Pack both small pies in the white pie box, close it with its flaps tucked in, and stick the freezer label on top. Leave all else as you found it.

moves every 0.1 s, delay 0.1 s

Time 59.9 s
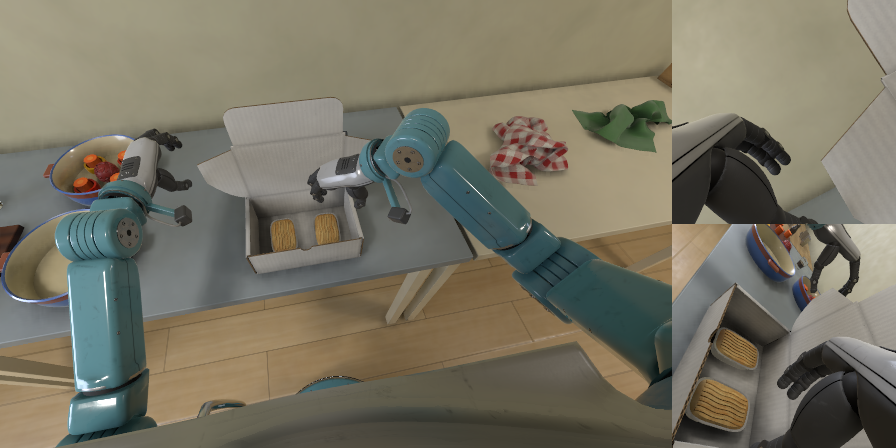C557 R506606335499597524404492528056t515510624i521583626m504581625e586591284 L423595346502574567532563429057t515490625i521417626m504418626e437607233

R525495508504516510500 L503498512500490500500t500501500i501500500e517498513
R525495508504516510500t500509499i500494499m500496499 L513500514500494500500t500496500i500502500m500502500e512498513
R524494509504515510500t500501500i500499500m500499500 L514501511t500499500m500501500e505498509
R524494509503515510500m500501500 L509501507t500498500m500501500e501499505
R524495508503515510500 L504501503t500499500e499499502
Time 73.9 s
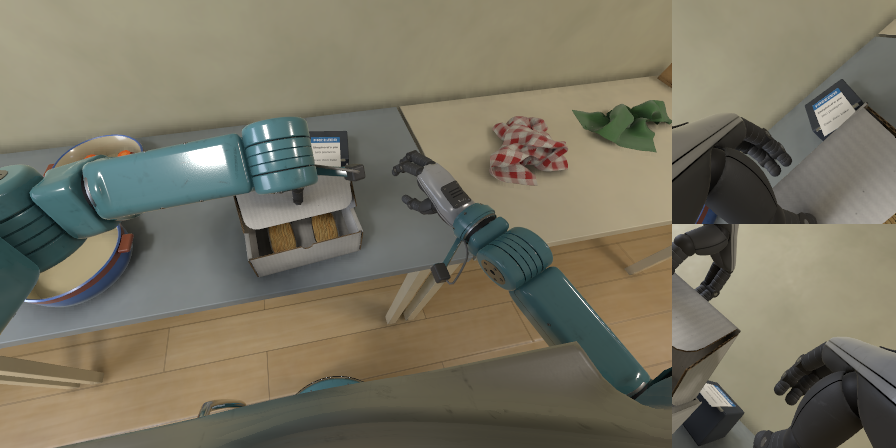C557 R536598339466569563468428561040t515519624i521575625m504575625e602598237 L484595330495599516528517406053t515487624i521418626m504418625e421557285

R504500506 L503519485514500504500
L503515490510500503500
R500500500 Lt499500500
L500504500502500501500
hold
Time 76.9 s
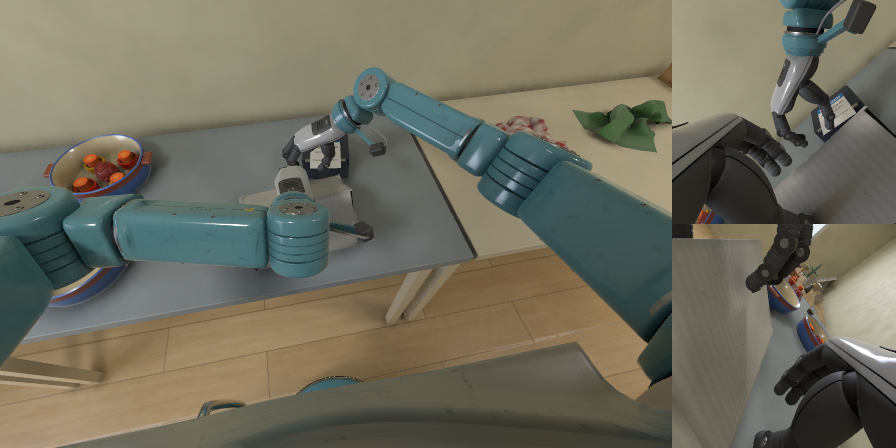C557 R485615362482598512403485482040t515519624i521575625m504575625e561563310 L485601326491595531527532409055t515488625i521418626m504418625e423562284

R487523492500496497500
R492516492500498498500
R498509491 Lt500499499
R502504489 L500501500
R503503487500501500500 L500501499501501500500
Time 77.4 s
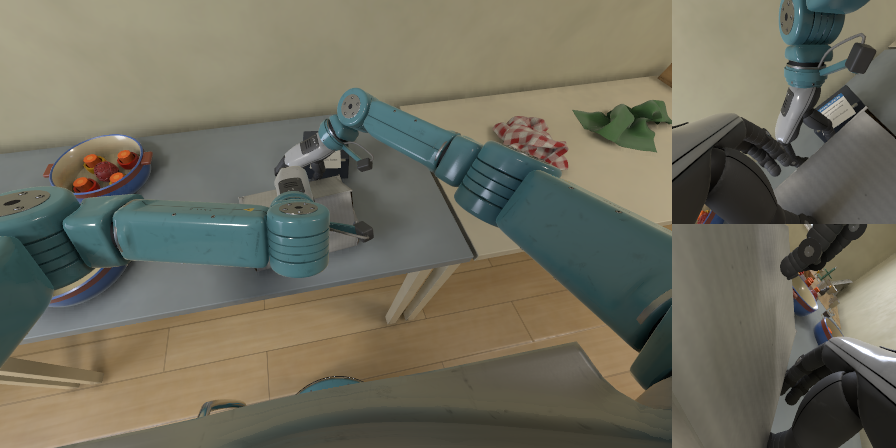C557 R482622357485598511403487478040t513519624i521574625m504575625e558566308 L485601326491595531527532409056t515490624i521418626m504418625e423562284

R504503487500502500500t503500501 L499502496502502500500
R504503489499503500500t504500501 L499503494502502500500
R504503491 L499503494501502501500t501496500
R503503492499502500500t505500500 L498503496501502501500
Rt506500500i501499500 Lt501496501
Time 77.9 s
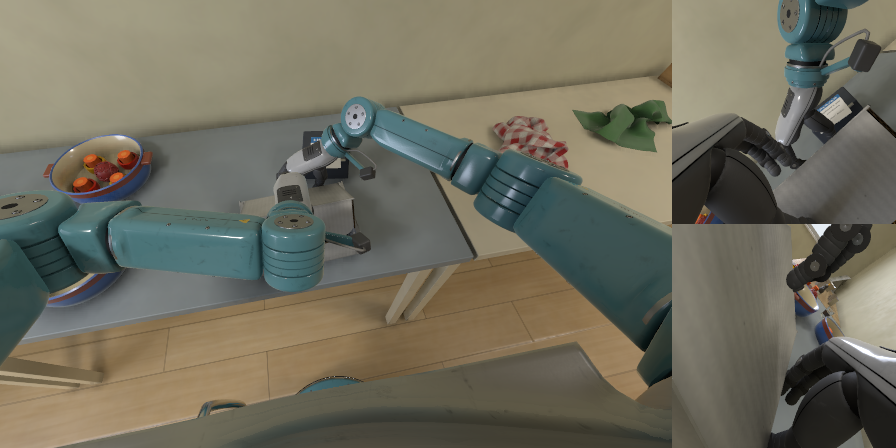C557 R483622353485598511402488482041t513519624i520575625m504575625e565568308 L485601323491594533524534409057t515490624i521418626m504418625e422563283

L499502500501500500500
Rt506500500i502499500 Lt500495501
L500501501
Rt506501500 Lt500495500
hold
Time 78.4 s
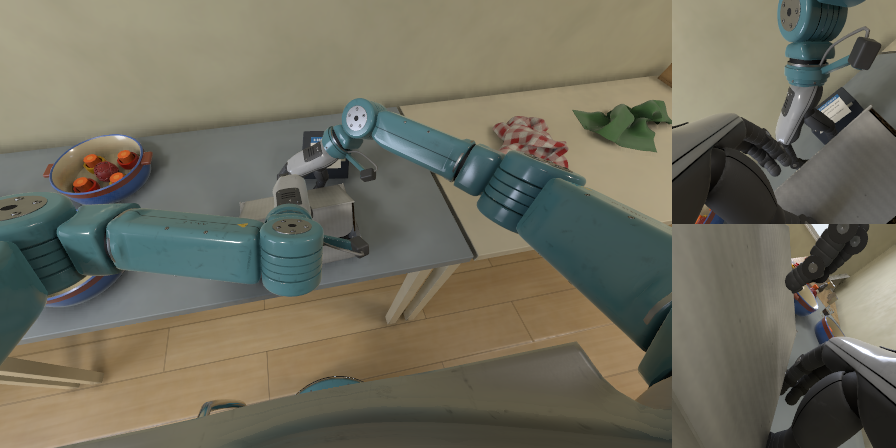C557 R483622353486598511402488482041t515519624i522574625m504575625e565568308 L485602323491594533524534409056t515489625i521418626m504418625e421563283

hold
L498502502t501495500
Rt505500501i500499500 L498504503502499500500
L499509500505499501500
L500513496508499502500
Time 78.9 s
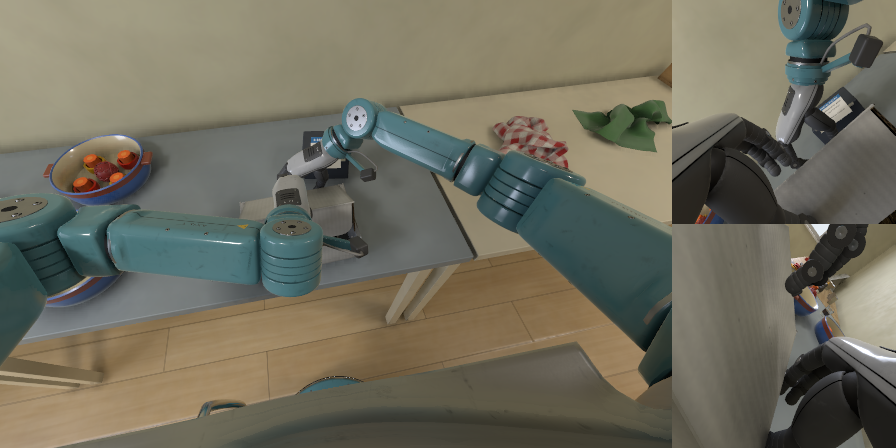C557 R483622353486598511402488482041t515519625i521574625m504575625e565568308 L485603323491593536524537410055t515488625i521418626m504418625e422564282

L500514495508500503500e506507498
L501513496507500502500t500496499e506505499
Rt506502500 L500508498
hold
Lt500497500
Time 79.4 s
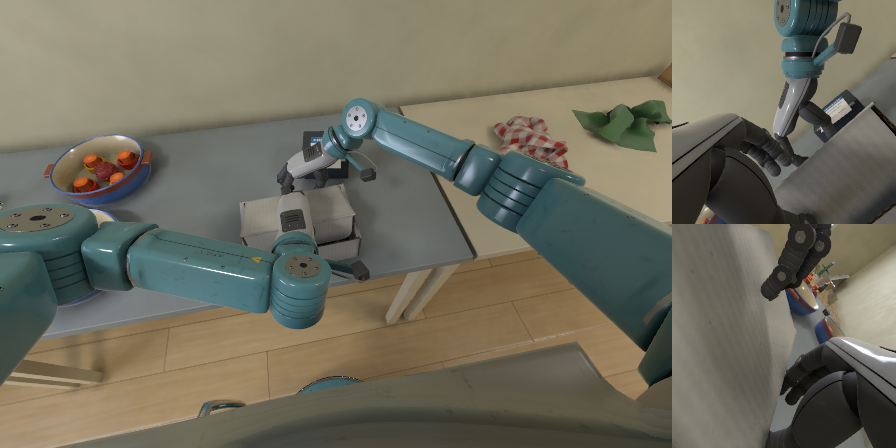C557 R483622353486598511402488482041t515519625i521574625m504575625e565568308 L485608321489589544523545414054t515487624i521418626m504418625e424566282

hold
L499502501
Rt505502499 L499505501t500498501
L500508499499500500500
R500503498 L500508498494500499500
R500502499 L500507498488500498500
R501498503500501501500 L500504498484500496500t499497500
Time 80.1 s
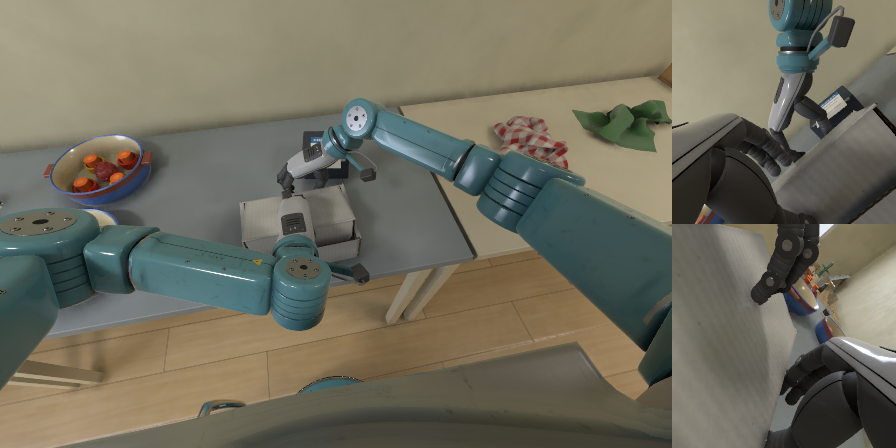C557 R483622353486598511402488482040t516520624i521574625m504575625e565568308 L485610320490592538524540411054t515488625i521418626m504418625e423568281

R502492507501503501500 L500501497482500496500
R506481510502507503500t503500501e515492503 L500502497481500495500t499498499e493494501
R511474511502512504500t499499501 L500503498481500495500t500501500
R514478510503515506500t496499500i500501500 L501504499481500495500t500503500m500503500
R513486507503517506500t496499500 L501507498481500496500
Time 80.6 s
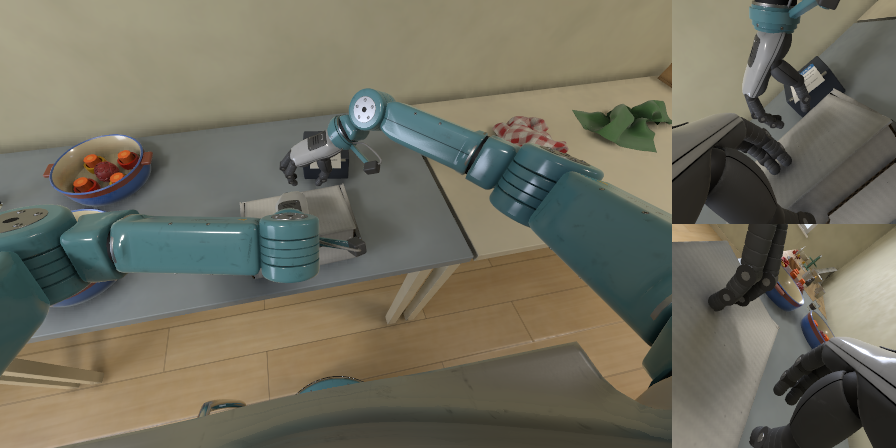C557 R486614357483597515402484494040t519520625i522574625m504575625e574565308 L485612318498600507526507404054t515486624i521418626m504416625e420566281

R513492505503518507500 L500508499485500496500m501504500
R513495505503518507500t498500500 L500508499490500497500
R513496505503518507500t499500500 L500507499
R513496504503518507500 Lm500499500
R512496504504518507500 L500496500499501500500
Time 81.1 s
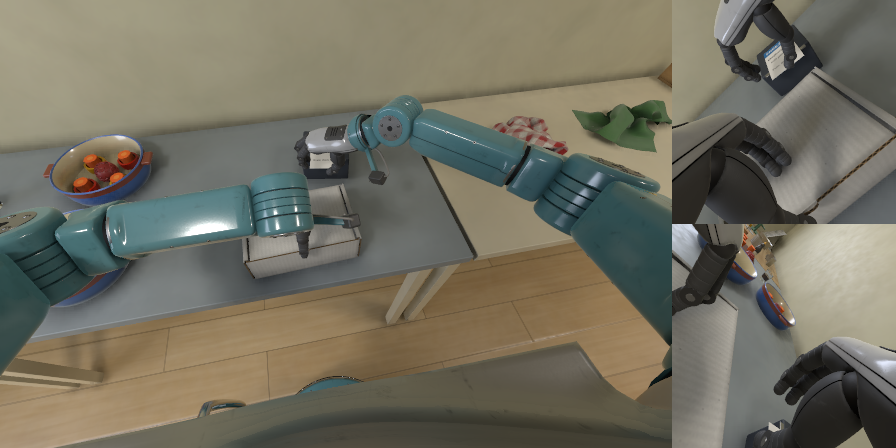C557 R493610361478594528407471524040t515519624i522575625m504575625e587568303 L486615317503599488526487404054t514488625i521418626m505420625e419567280

R512496504504518506500 L498490500499502500500
R512496505503518506500 L493486503500506500500
R512496505503518507500 L488488505501511500500
R510497504504518507500 L484492507501516500500
R507498503504518506500 L482496509500519500500e473486492
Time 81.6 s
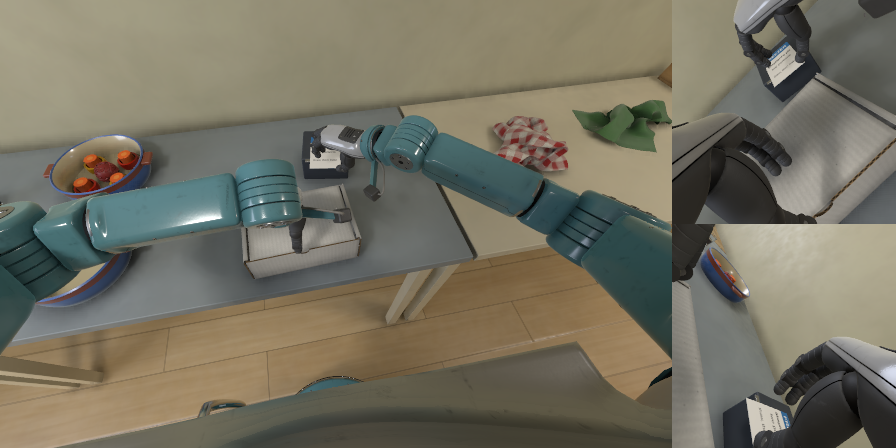C557 R500607364478589540424458550041t515519624i522575625m504575625e590580294 L482610318502599487514487402055t514488625i521418626m505418625e413563279

R502500502504518506500 L480497509500519500500e472486491
R497503500504518506500 L480497509501519500500
R495505499504518506500 L480497508501519500500
R495503499504518506500 L480497508501519499500
R495504499504518506500 L480498508500519499500
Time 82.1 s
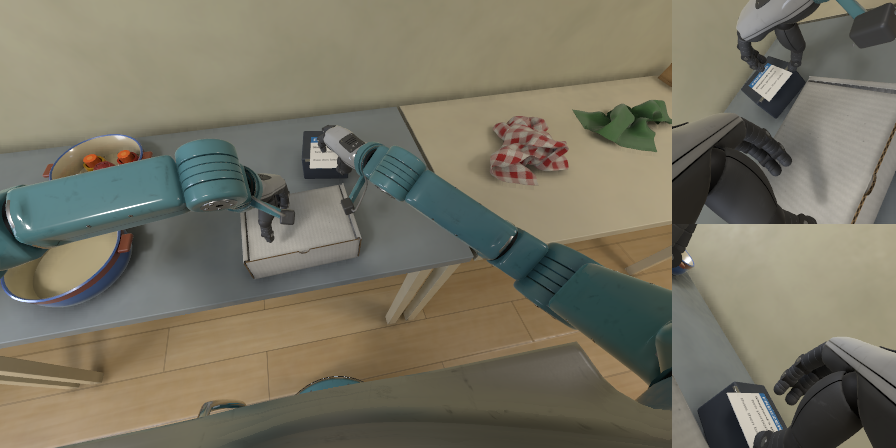C557 R500608364483584552450447569041t515519624i522575625m504575625e578595281 L472608322497599488479488403055t514488625i521418626m505418625e399556273

R494504499504518506500 L480497509500520500500
R494505499504519506500e470512484 L480497509501520500500
R494505499503518506500e477505493 L481497509501519500500
R493503499504517506500e479501498 L480498509501519500500
R494503499504517506500e479500499 L481498508501519500500
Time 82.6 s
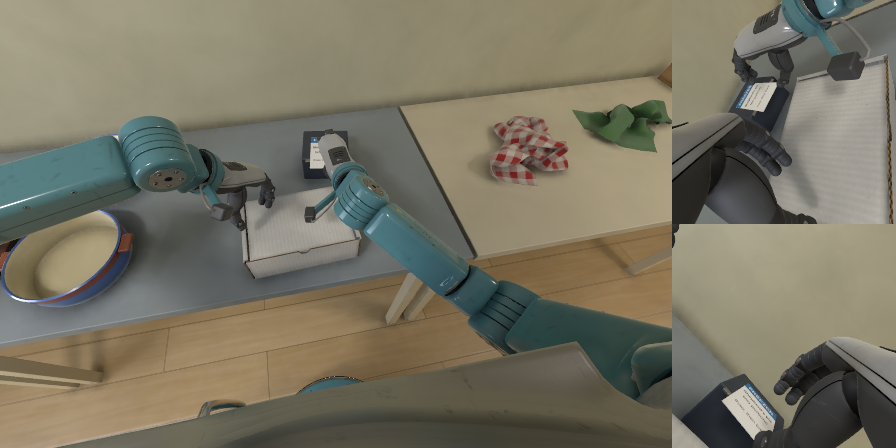C557 R497610364492579561481439577041t515519624i522575625m504575625e563601274 L461607327494599491446489417055t514488625i521418626m505418625e392552267

R495502499503512504500e485499501 L484498506500515500500
R497501500501507502500e492499503 L488498505500511500500
R500500500500503501500 L494499503500506500500
R500500500
hold
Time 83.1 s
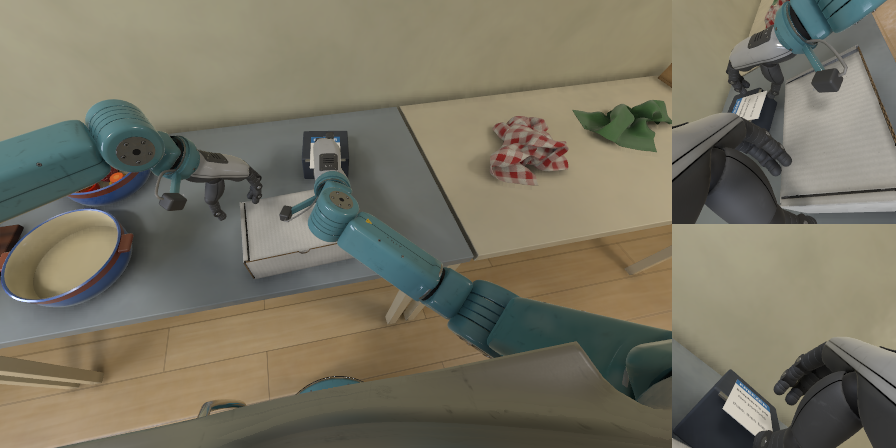C557 R496610364497577564497436577041t515519624i522575625m504575625e559600275 L455606329493599493430490430055t514488625i521418626m505418625e390550266

hold
R500508505t500505500i499495500m501496500
R499516510
R499520515501500500500t500505500i500495500m500496500
R499520517t500504500i500495500m500496500
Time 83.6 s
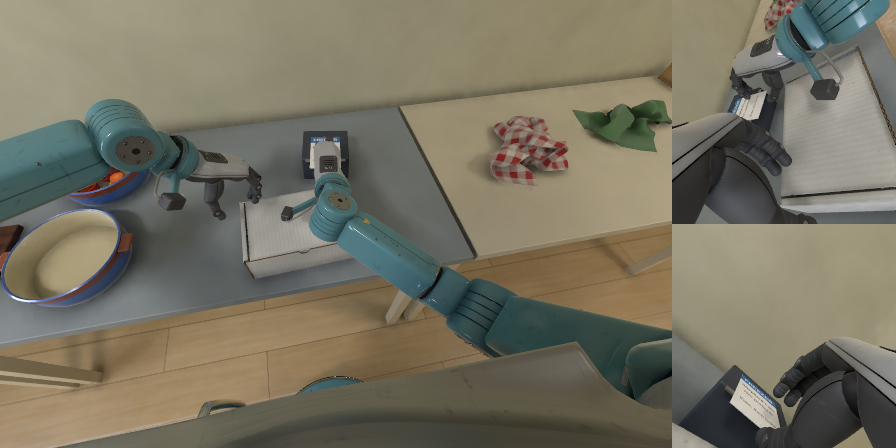C557 R495616368497576564497435576032t515524624i521570625m504571625e558600276 L455606329492599493430490430055t514488625i521418626m505418625e390550266

R500513515t500504500i500495500m500496500
R500505511t500504500i500495500m500496500
Rt500504500i500495500m500496500
Rt500504500i500495500m500496500
Rt500504500i500494500m500496500
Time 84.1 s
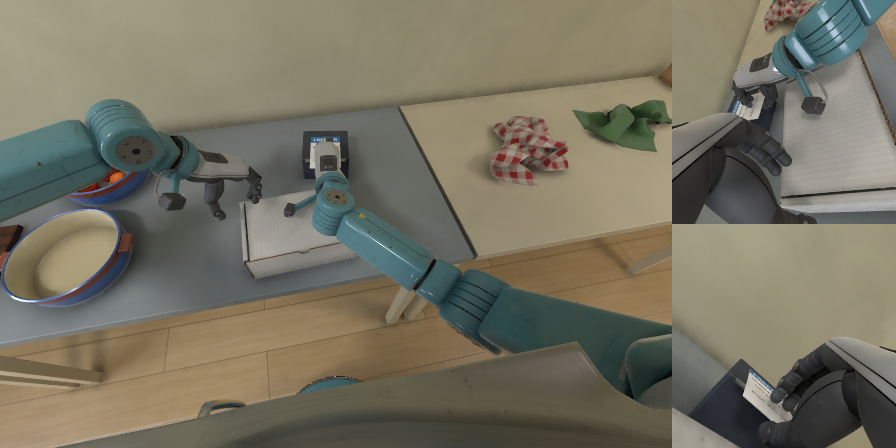C557 R495619373497576565497435576019t516529624i521562626m504565625e556598278 L455606329492599493430490430055t514488625i521418626m505418625e390550266

Rt500504500i500494500m500496500
Rt499505500i500494500m500496500
Rt499505500i500494500m500496500
Rt500505500i500497500m500496500
R500501501t500506499i500499499m500496500
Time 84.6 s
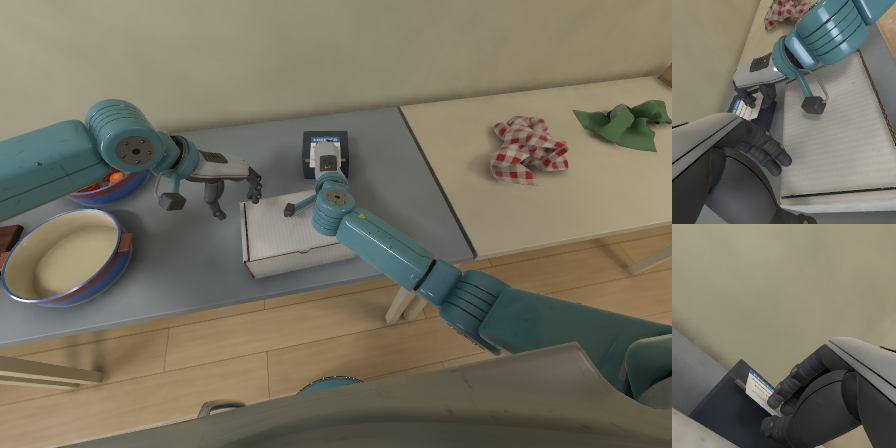C557 R495619372497576565497435576009t515534625i521556626m504559625e556598278 L455606329493599493430490430055t514488625i521418626m505418625e390550266

Rt500501499m500496500
Rm500498500
Rt500506499i500494499m500500499
R500501500t501510497i500493498m500499499
R500500500
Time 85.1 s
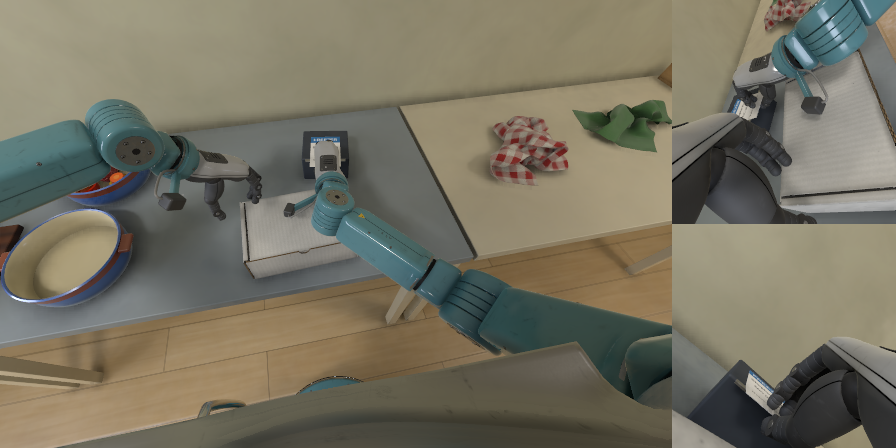C557 R495619373497576565497435576006t515535625i522555626m504557624e556598278 L455606329493599493430490430055t514488625i521418626m505418625e390550266

R500495499t501508498i499493498m500499500
R500488498t500505499i499494498
R500478493t500502500i499492497e504499502
R500468488e505499502
R500463485t500502500i500496499e505500500
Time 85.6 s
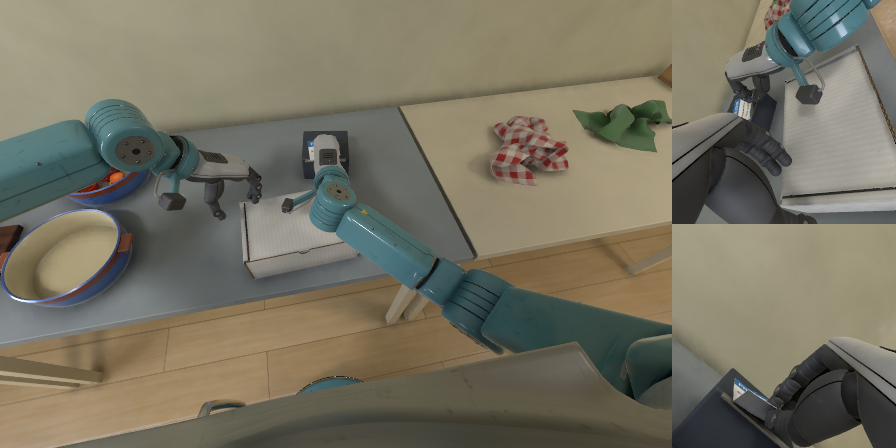C557 R495610370497576565497435576000t515540624i521551624m504556625e557598278 L455606329493599493430490429055t514488625i521418626m505418625e390550266

R500462481499499500500t500503499i500497499e504501499
R499462474499498499500m500499500e509499503
R498465467498497499500t501504499e511497506
R492473463497495499500e506499501
R483483460497492500500e498503494
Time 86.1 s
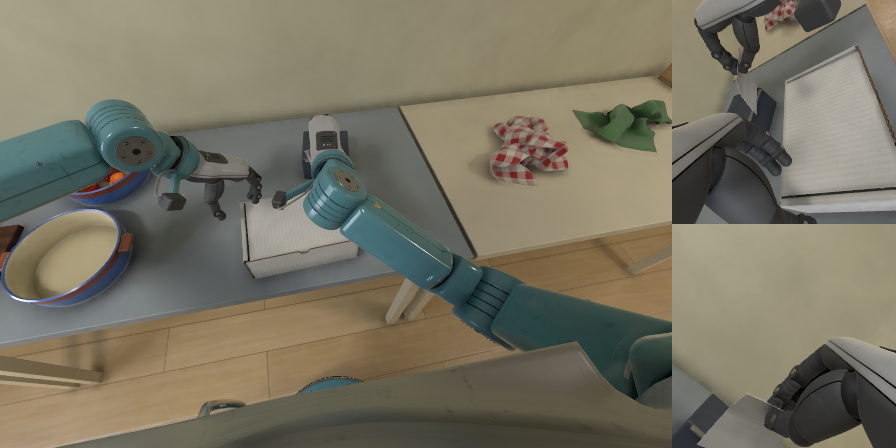C557 R494592355495578562493437578000t515540624i521551625m504556625e561598279 L455606329493599493430490430055t514488625i521418626m505418625e390550266

R476492459497490500500m500498499e493505491
R473497459497490499500e490506490
R476499465497491499500e490504491 L501500500500501500500
R482500475498494500500e492503493
R489500486499496500500 L500500500500501500500
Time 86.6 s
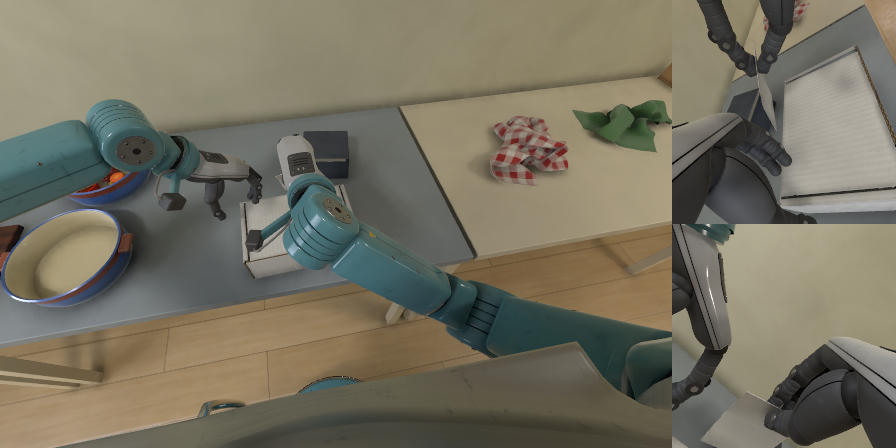C557 R482589335486581557480441578000t515540624i521551625m504555625e557600274 L455606329492599493429490430055t514488625i521418626m505418625e390550266

R496500495
R499500499
hold
hold
R500505500
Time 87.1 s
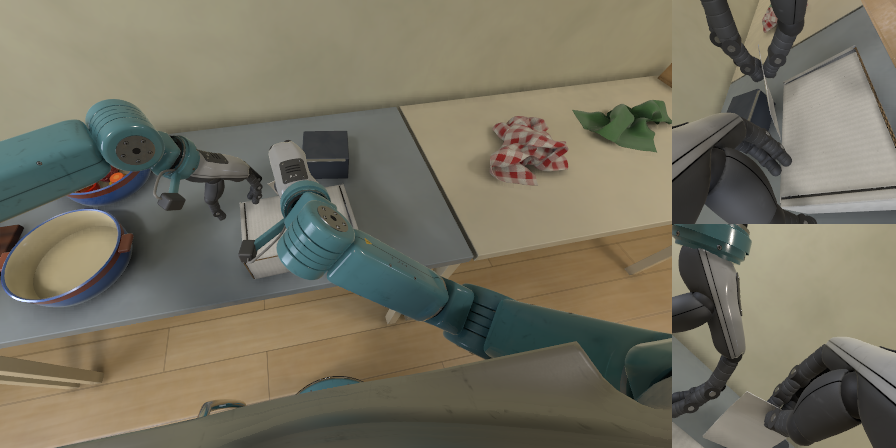C557 R481589334485581557478441578000t515540624i521551625m504555625e557600274 L455606329492599493429490431055t514488625i521418626m505418625e390550266

R501513499500500501500
R503519494
R504521487
R504521482
R504521482t500505498 L501500500
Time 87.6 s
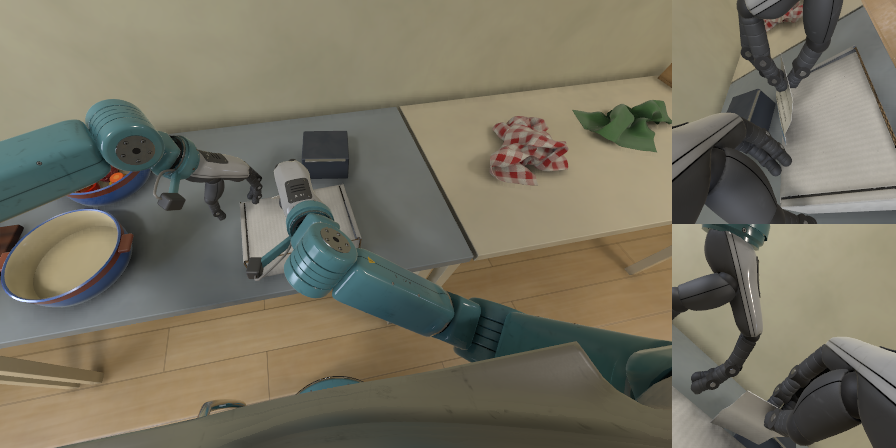C557 R482598329484581557479441578000t515540624i521551625m504555624e561603268 L455606329492599493429490430055t514488625i521418626m505418625e390550266

R504520484e511504488 L510502502
R503520487 L523504506
R503520491t501504499 L533508508
R501519494 L539512508
R501515496 L534515506
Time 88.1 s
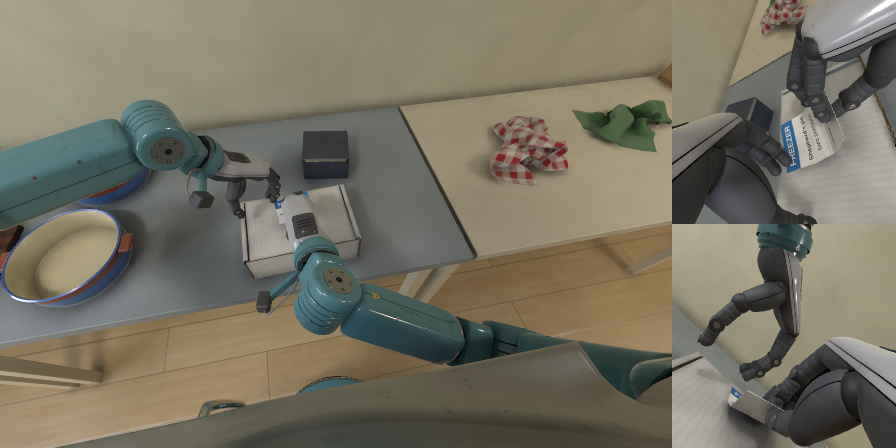C557 R484609323484581557479441578000t515540624i521551625m504555624e566605262 L467609332492599493429489431055t514488625i521418626m505418625e398553273

R501509498 L524516504
R500504499 L513515502e511505506
L506511501
L501506500
hold
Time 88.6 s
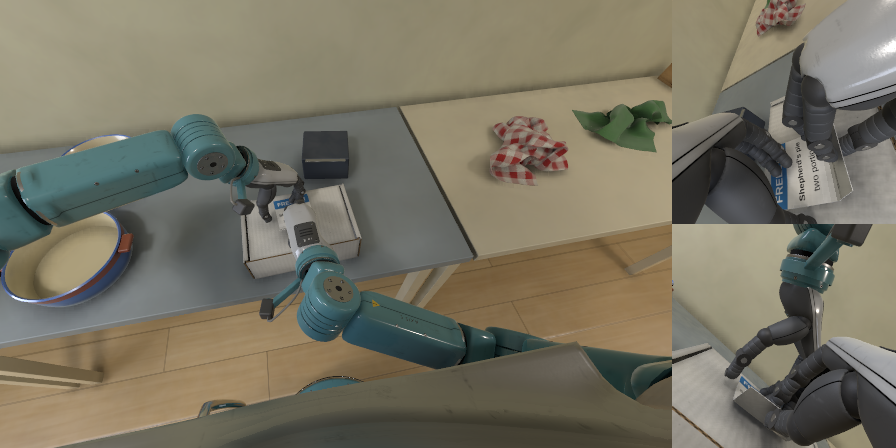C557 R484612322484581557479441578000t515540624i521551625m504554624e567606261 L475615334493600494429490430053t514488625i521421625m504420625e404556277

Li500497500m500498500
Li500496500
L499505499m499497500
Rt500502499i500498499 Li500495501
Rt500499500i500501500 Lm499497501
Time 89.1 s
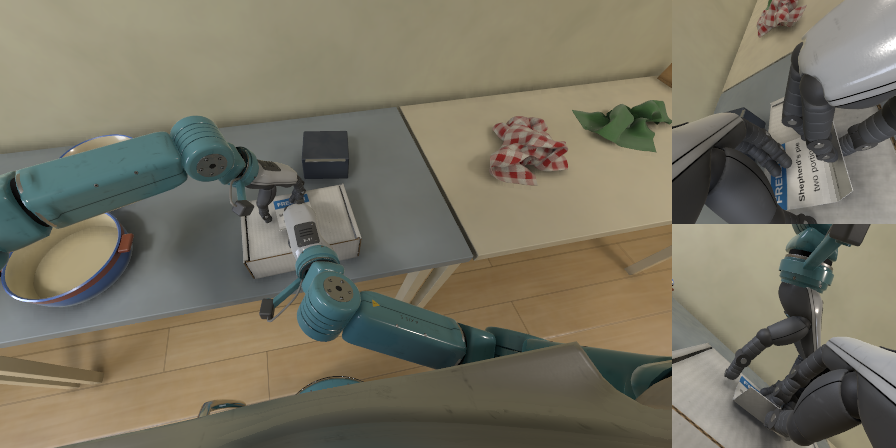C557 R484612322484581557479441578000t515540624i521551625m504554624e567606261 L475615334493600494429491430053t514488625i521421625m504419625e404556277

Rm500501500 Li500494500
Rt500498500i500502500m500502500 Lm500498501
Rt500498500i500503500m500503500 Li500494500
Rt500496500i500504500m500504500
Rt501493500i500508500m500505500
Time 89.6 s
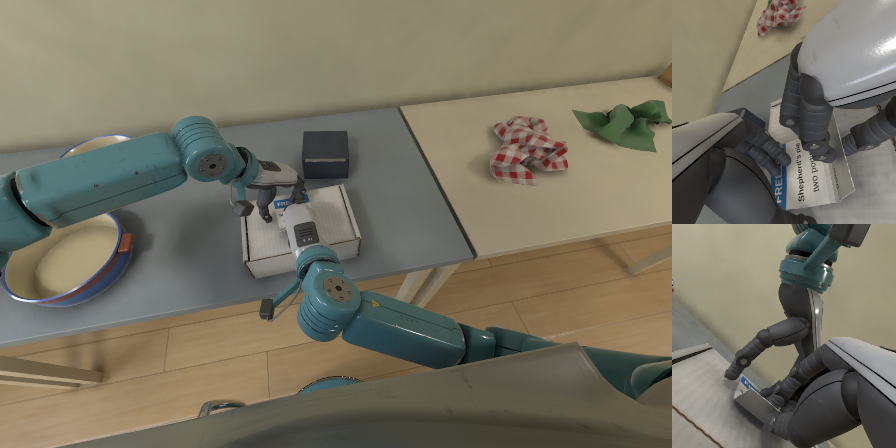C557 R484611322484581557479441578004t514537624i521555625m504557624e567606261 L475615334493600494429491430055t514488625i521417625m504418625e404556277

Rt501492500i500507501m500504501 Lm501498501
Rt501493500m500503501
Rm500502501
R500500501t501498501 Li500497500
R500499502i500501500
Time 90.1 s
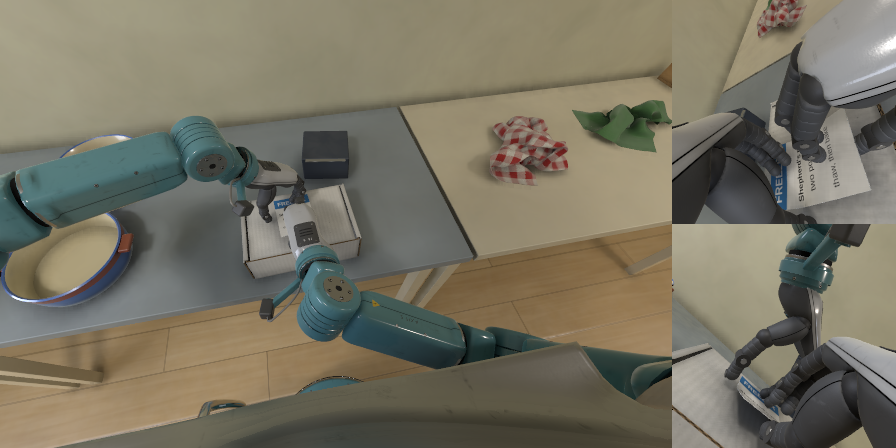C557 R484611322484581557479441578019t515528624i521562625m504562625e567606261 L475615334493600494429491430055t514488625i521417625m504418625e404556277

R500499501
R500499499t501501500 Li500498500
R501499495t501502500
R502499489t501503500
R503499484t500501500 L499505499
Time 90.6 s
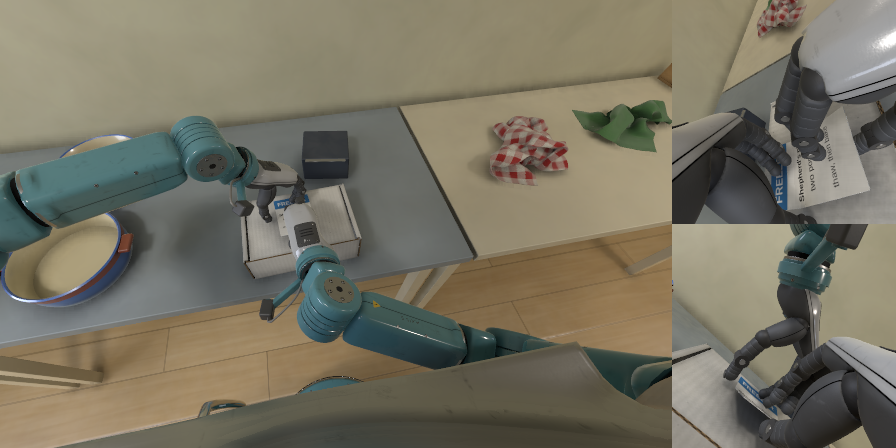C557 R485611321484581557479441578016t516531625i521562625m504562625e567606260 L475615334494600494429491430055t514488625i521418625m505419625e404556276

R504499483
R503499489 Lm500496502
hold
R500500500 Li500499501m499496502
hold
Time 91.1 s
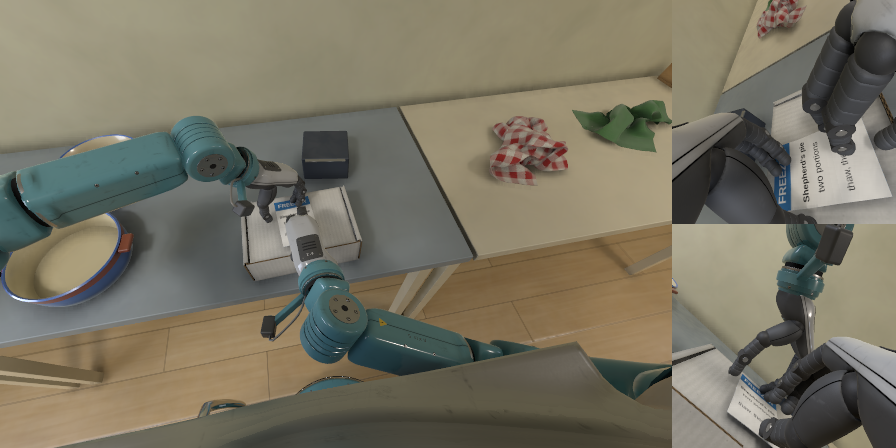C557 R486611316484581557479441578016t516531625i521562625m504562625e568607257 L475615334493600494429491430055t514488625i521417625m505419625e404556277

Rm500501500 Lm499495501
R509499503500498500500t499494500i500506500m500506500e513498506 L499503497
R524497507500496500500t499489500i500512500m500512500e531494509 L500498493i500500499
R539495511500495500500t500484500i500516500m500516500e547489509 L502495486
R547493513500493500500t500486500i500514500m500514500e558482508 L505494478i500502499
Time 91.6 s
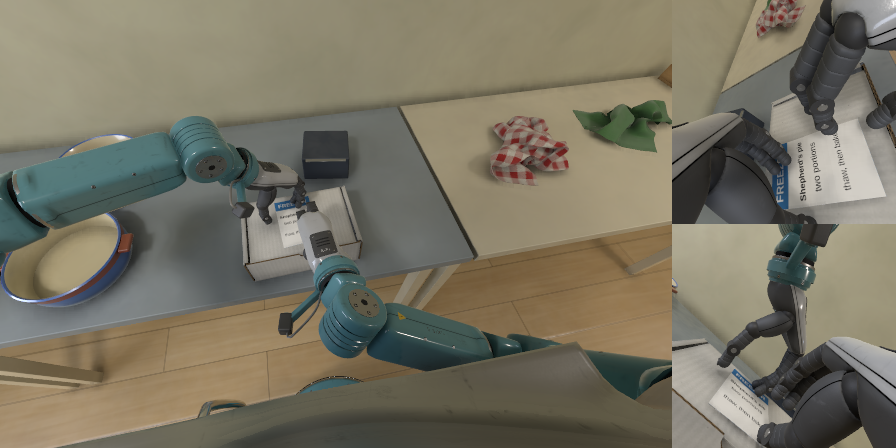C557 R495609318482581556475441577037t515521625i522573626m504573625e580604260 L475613331493600493429490430057t514488625i521417625m504415626e403555276

R549492514500492500500e564473509 L505499477i500501500m500502499
R549490515500491500500e565464510 L504507481m500503499
R549489516500490500500 L502510488
R549489516500490500500 L501509494
R548489515500491500500 L500507497
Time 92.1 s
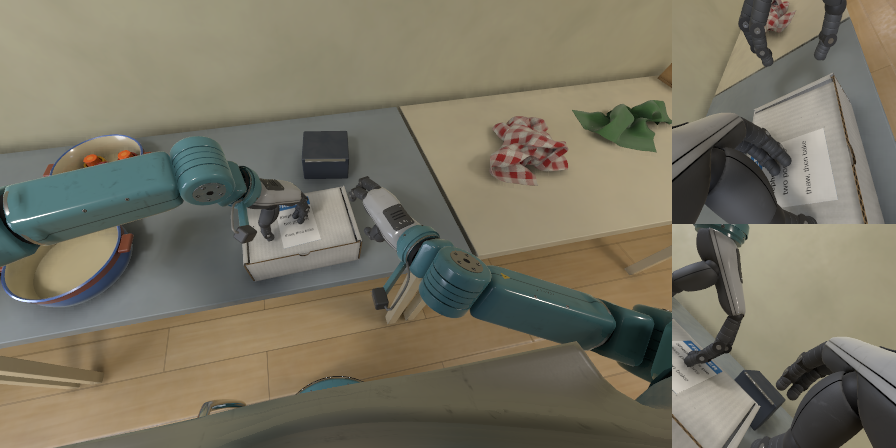C557 R520604327472581552462441571054t515512625i522581625m504582625e614584264 L477615323493600494429491430055t515488625i521418625m503418625e400557274

R545489514500491500500
R532492511500493500500 L499504497m501500501
R516497506 L500501496498501501500
L501497493
L502493488
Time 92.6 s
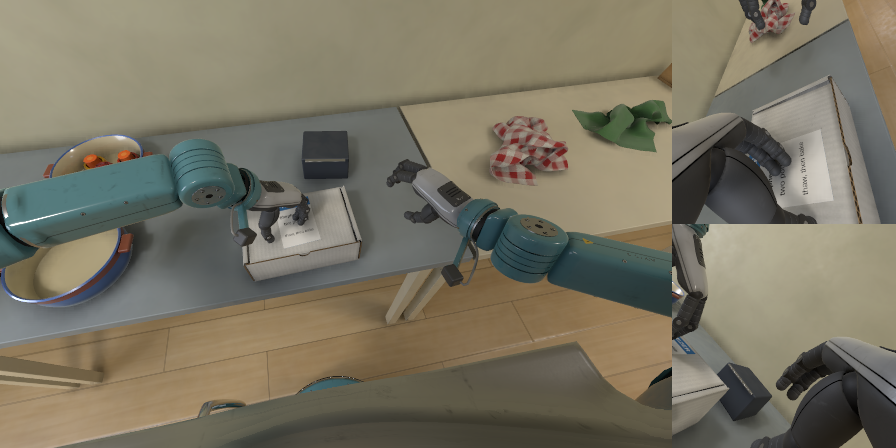C557 R534601331467581549456441568054t515512625i522581625m504582625e627566263 L478615321493600493429490431055t515488625i521418625m504418626e400557273

L503495483
L505501480
L504508483
L502511491
L501509497
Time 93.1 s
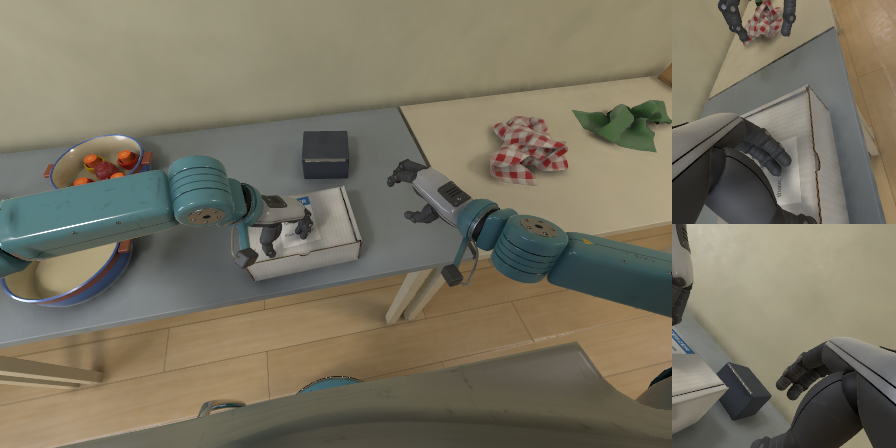C557 R534601331467581549456441568054t515512625i522581625m504582625e627567263 L480615314493600494429490431055t515488625i521418625m504419625e399559271

hold
hold
L499501498t501503499i500496500m500495500
L498495498t501507500i500490500m500489500
L493486497i500490500m500488500
